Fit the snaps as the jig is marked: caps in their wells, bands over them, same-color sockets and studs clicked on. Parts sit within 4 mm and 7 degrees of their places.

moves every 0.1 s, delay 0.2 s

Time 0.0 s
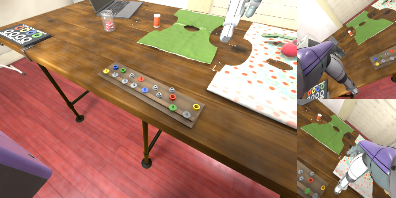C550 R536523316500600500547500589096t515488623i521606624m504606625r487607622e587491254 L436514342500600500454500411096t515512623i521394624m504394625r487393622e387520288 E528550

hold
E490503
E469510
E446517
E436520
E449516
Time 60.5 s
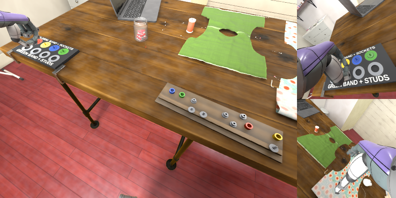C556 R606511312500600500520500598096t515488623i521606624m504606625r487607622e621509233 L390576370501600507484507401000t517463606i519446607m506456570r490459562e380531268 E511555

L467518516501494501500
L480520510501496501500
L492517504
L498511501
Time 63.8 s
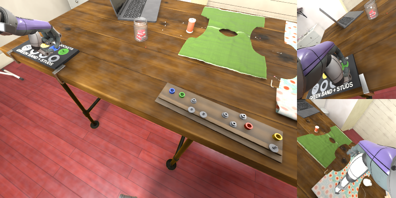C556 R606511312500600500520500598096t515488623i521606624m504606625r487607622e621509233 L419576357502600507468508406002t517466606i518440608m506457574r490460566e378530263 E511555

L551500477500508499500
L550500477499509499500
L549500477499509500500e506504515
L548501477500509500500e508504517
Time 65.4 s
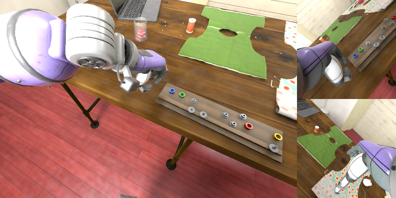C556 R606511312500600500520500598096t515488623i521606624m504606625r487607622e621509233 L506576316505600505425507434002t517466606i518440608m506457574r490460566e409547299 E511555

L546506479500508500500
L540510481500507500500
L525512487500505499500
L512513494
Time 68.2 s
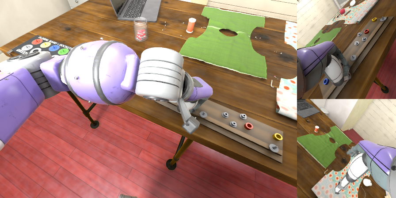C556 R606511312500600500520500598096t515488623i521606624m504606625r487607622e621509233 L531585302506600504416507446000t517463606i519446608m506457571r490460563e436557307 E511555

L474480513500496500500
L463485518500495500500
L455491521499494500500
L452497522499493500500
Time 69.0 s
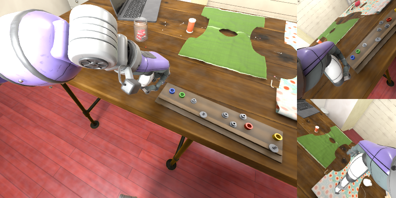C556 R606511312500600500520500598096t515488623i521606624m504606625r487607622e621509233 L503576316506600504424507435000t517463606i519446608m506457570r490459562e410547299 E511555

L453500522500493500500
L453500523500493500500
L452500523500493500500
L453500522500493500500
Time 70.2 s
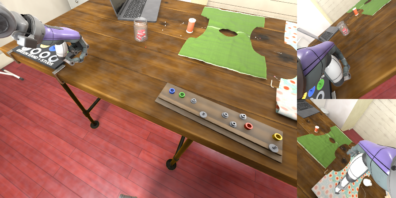C556 R606511312500600500520500598096t515488623i521606624m504606625r487607622e621509233 L440576346504600506448507415000t517463606i519446608m506457570r490459562e379531265 E511555

L454500522500493500500
L452500523500493500500
L452500523500493501500
L453501522500493501500
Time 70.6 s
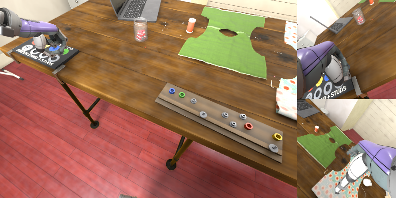C556 R606511312500600500520500598096t515488623i521606624m504606625r487607622e621509233 L422576354503600506456507410000t517463606i519446608m506457570r490459562e378530263 E511555

L454501522501493500500e503501510
L454503522501493500500
L455506522501493501500
L464515517500494501500
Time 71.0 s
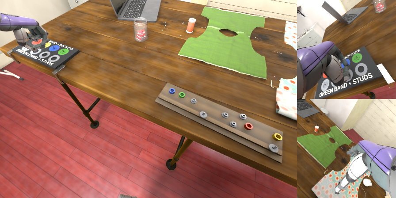C556 R606511312500600500520500598096t515488623i521606624m504606625r487607622e621509233 L399577366503600506467507406000t517463606i519446608m506457570r490459562e379531266 E511555

L474520512500496500500
L486519507500498500500
L496514502
L500507500
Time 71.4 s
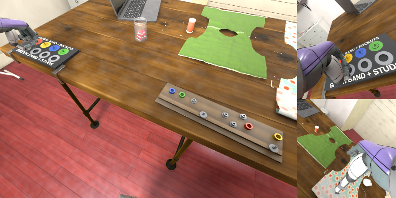C556 R606511312500600500520500598096t515488623i521606624m504606625r487607622e621509233 L385582372503600506474507404000t517463606i519446608m506457570r490459562e383534273 E511555

hold
hold
L500501499
L500503499
L501503499
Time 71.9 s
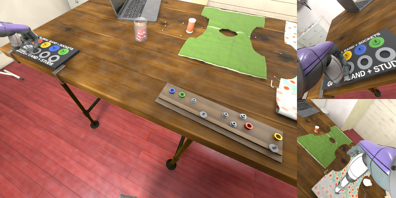C556 R606511312500600500520500598096t515488623i521606624m504606625r487607622e621509233 L384586372502600507474507404000t517463606i519446608m506457570r490459562e383536273 E511555

L501503500t501499500i500501500
hold
Lt500501500i500499500
Lt500502500
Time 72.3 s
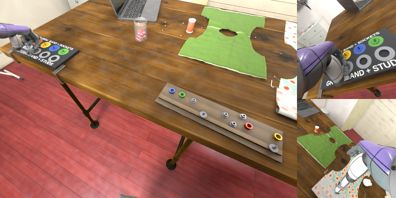C556 R606511312500600500520500598096t515488623i521606624m504606625r487607622e621509233 L384587372502600507474507404000t517463606i519446608m506457570r490459562e383536273 E511555

Lt500503500i500498500
Lt500503500i500497500
Lt500502500i499495500m500500502r500500502
Lr500501503
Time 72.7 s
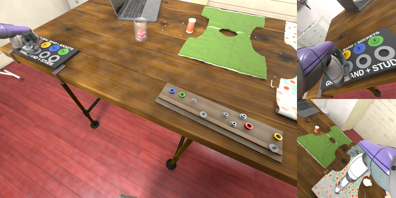C556 R606511312500600500520500598096t515488623i521606624m504606625r487607622e621509233 L385587372502600507474507404000t517465606i519444608m506457570r490459562e383536273 E511555

L500499500t500499501i500499500m500500502r500501503
L500493500m500500502
L502485499m500500502r500500501
L513479494500502500500m500500502
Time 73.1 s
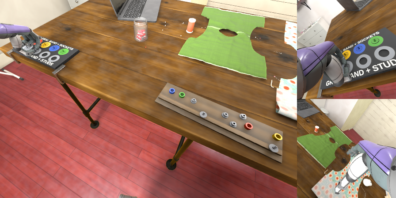C556 R606511312500600500520500598096t515488623i521606624m504606625r487607622e621509233 L385587372502600507474507404003t517466606i518440608m506457572r490460565e383536273 E511555

L525478488500504500500
L537482482500506500500
L545490479500507500500
L548496478499507500500
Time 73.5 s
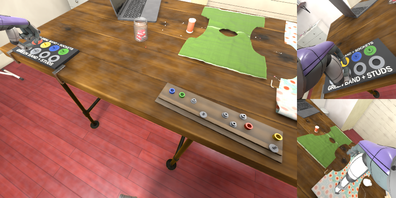C556 R606511312500600500520500598096t515488623i521606624m504606625r487607622e621509233 L392578369502600507470507405001t518465607i519441608m506457574r490460566e381533270 E511555

L550499477499507500500
L549500477500507499500
L549500477500508499500
L548500477500508500500
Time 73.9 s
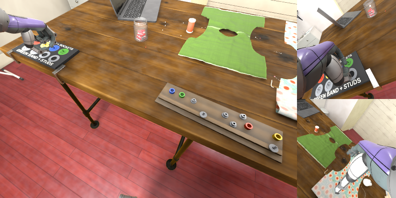C556 R606511312500600500520500598096t515488623i521606624m504606625r487607622e621509233 L413576359502600506461507408001t518465607i519441608m506457574r490460566e378530264 E511555

L548501478499508500500
L548501478499507499500
L549500477500507499500
L549500477500508500500
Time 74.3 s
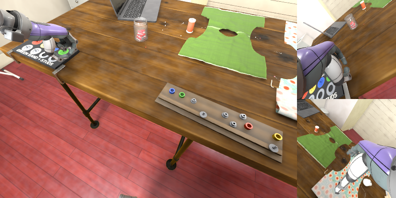C556 R606511312500600500520500598096t515488623i521606624m504606625r487607622e621509233 L434576349503600506450507413001t518465607i519441608m506457574r490460566e378530263 E511555

L549500477500508500500e507506516
L548500478500507499500
L548499477499507500500
L548500477499507500500
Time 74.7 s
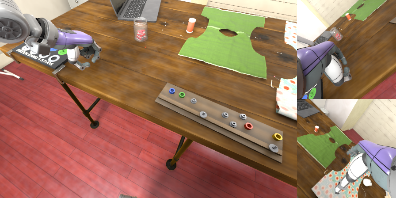C556 R606511312500600500520500598096t515488623i521606624m504606625r487607622e621509233 L456576339504600506441507419001t518465607i519441608m506457574r490460566e380533268 E511555

L549500478500508500500
L548500478500508500500
L548500478500507500500e528512532
L548500477500507499500
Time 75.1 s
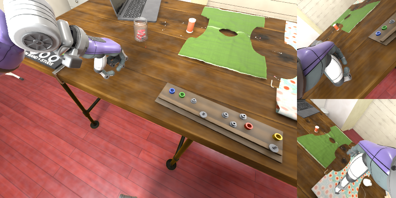C556 R606511312500600500520500598096t515488623i521606624m504606625r487607622e621509233 L477576329504600505432507427001t518465607i519441608m506457574r490460566e387538280 E511555

L548500477500507499500
L549501477500508500500
L549500477500508500500
L549500477500507500500e548507528
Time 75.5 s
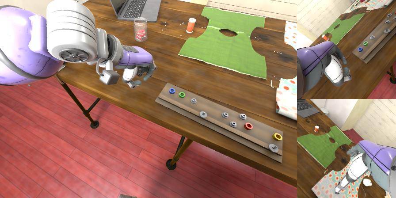C556 R606511312500600500520500598096t515488623i521606624m504606625r487607622e621509233 L495576320505600505426507433001t518465607i519441608m506457574r490460566e401544293 E511555

L549500477500507500500
L549501477500508500500
L548502477500507500500
L544506479500506500500
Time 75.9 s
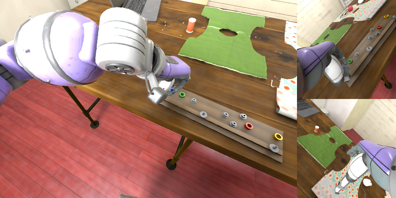C556 R606511312500600500520500598096t515488623i521606624m504606625r487607622e621509233 L519576309505600504418507443001t518465607i519441608m506457574r490460566e422548306 E511555

L538509482500506499500
L524512489500504499500
L510513495e507505499
L503509498
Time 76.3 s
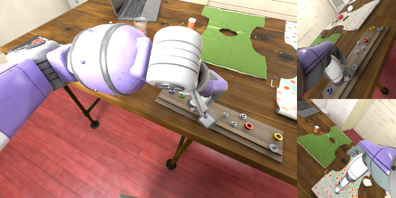C556 R606511312500600500520500598096t515488623i521606624m504606625r487607622e621509233 L537579300505600504413506451001t518465607i519441608m506457574r490460566e443552310 E511555

hold
hold
L500500500500501500500
hold
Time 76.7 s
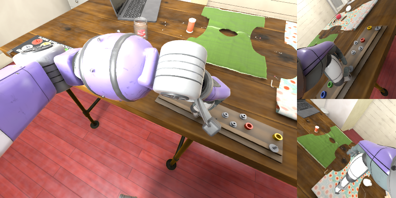C556 R606511312500600500520500598096t515488623i521606624m504606625r487607622e621509233 L539582300506600504413507451001t518465607i519441608m506457574r490460566e445554310 E511555

hold
L500502499
L500504498
L500507498499500500500
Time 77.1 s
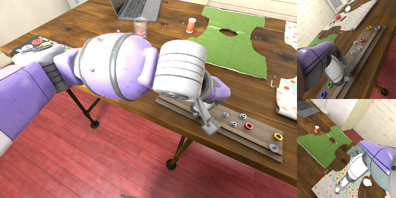C556 R606511312500600500520500598096t515488623i521606624m504606625r487607622e621509233 L539582300506600504413507452001t518465607i519441608m506457574r490460566e445554310 E511555

L500508499
L500507500
L500506500
hold
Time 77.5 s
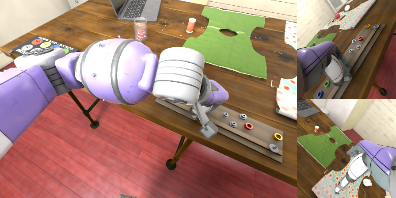C556 R606511312500600500520500598096t515488623i521606624m504606625r487607622e621509233 L539585299506600503413506452001t518465607i519441608m506457574r490460566e444555309 E511555

hold
Lt500499500i500503500
Lt500497500i500505500
hold
Lt500497500i500500501
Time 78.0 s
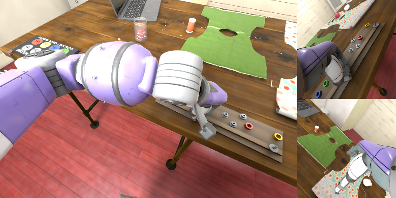C556 R606511312500600500520500598096t515488623i521606624m504606625r487607622e621509233 L539586299506600503413506452000t517464606i519442608m506457574r490460566e444556309 E511555

Lt500503500i500501500
Lt500501499i500502499m500500499r500500499
Lt500501500m500500498r500500498
L500499500m500500497r500500497
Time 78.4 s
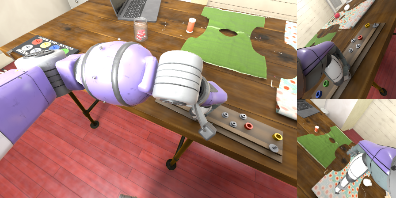C556 R606511312500600500520500598096t515488623i521606624m504606625r487607622e621509233 L539586299506600503413506452000t517462606i519444608m506457574r490460566e444556309 E511555

L500496500
L500491500t500499500m500500498
L497485501500499500500r500499499
L485481507500497500500
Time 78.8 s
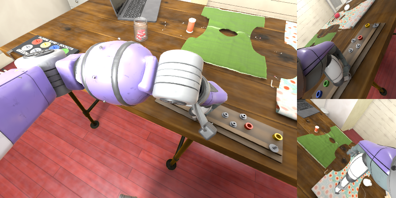C556 R606511312500600500520500598096t515488623i521606624m504606625r487607622e621509233 L539586299506600503413506452000t517464606i519446607m507457571r490460563e444556309 E511555

L471480514500496500500i500501500
L459486519500494500500
L454493522500493500500e450490490
L451497523500493500500t500498499e445490484
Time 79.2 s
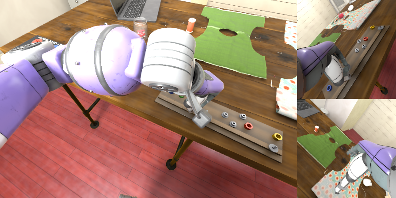C556 R606511312500600500520500598096t515488623i521606624m504606625r487607622e621509233 L534579301506600503414506449000t517463606i519446607m507457570r490459562e438552309 E511555

L451499523500493500500e448491479
L450500524500492500500e449491475
L451500523500492500500e453489472
L451500523500493501500
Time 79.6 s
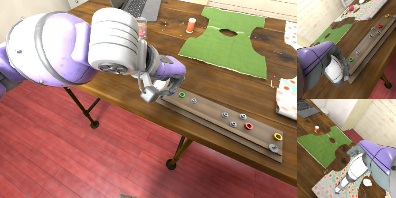C556 R606511312500600500520500598096t515488623i521606624m504606625r487607622e621509233 L511576312506600504420507440000t517463606i519446608m507457570r490459562e416548303 E511555

L451500524500493501500
L452500524500492500500
L450500524500492500500
L451500523500493500500
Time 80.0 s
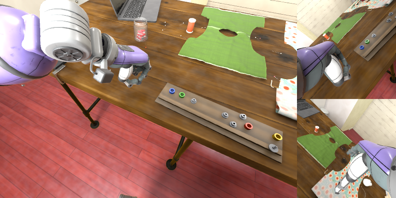C556 R606511312500600500520500598096t515488623i521606624m504606625r487607622e621509233 L493576321505600505427507432000t517463606i519446608m507457570r490459562e397543290 E511555

L451500523500492501500
L451500523500492501500
L451500523500492500500
L451501524500493500500
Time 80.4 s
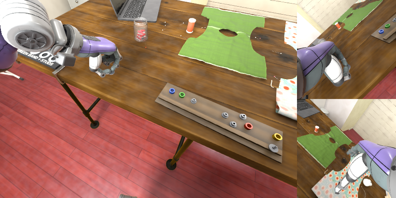C556 R606511312500600500520500598096t515488623i521606624m504606625r487607622e621509233 L471576331505600505435507424000t517463606i519446608m507457570r490459562e385537276 E511555

L452501523500493500500
L452500523500492500500
L451499524501492500500
L451500523500492501500
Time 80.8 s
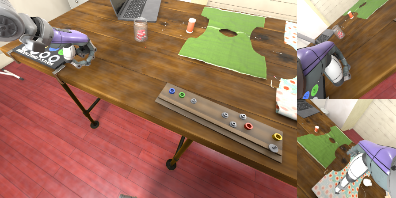C556 R606511312500600500520500598096t515488623i521606624m504606625r487607622e621509233 L447577342504600505445507417000t517463606i519446608m507457570r490459562e379532266 E511555

L451500523500492501500
L452500523500493500500
L450501524501493500500
L450504524501492501500
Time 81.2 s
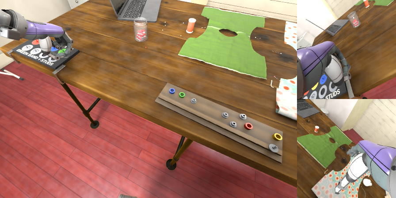C556 R606511312500600500520500598096t515488623i521606624m504606625r487607622e621509233 L425576353503600506455506411000t517463606i519446608m507457570r490459562e378530263 E511555

L453507522500492501500
L461513518500494500500
L471519514500495500500e504505510
L484519508e503503506
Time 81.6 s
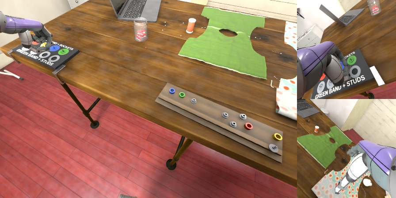C556 R606511312500600500520500598096t515488623i521606624m504606625r487607622e621509233 L404578363503600506466507406000t517463606i519446608m507457570r490459562e379531265 E511555

L495514503e501501502
hold
L500502500
hold
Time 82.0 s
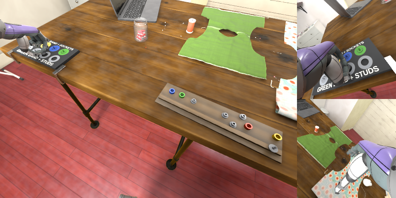C556 R606512312500600500520500598096t515488623i521606624m504606625r487607622e621509233 L396585367503600506470506405000t517463606i519446608m507457570r490459562e380533268 E511555

hold
L500501500
L500503501
L500504501
L500503500
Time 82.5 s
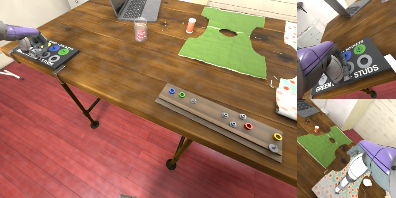C556 R606512312500600500520500598096t515488623i521606624m504606625r487607622e621509233 L396586367502600506470507405000t517463606i519446608m507457570r490459562e380533268 E511555

Lt500499500
Lt500501500i500499500
Lt500502500i500498500
Lt500503500i500497500
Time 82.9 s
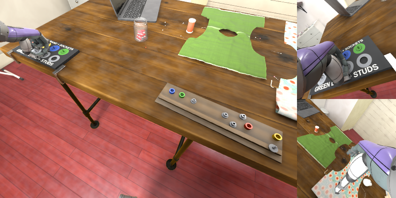C556 R606512312500600500520500598096t515488623i521606624m504606625r487607622e621509233 L396587367502600506470507405000t517463606i519446608m507457570r490459562e380534268 E511555

Lt500503500
Lt500502500i499496500m500500502r500501502
Lr500501503
L500499500t500499500m500500502r500501503
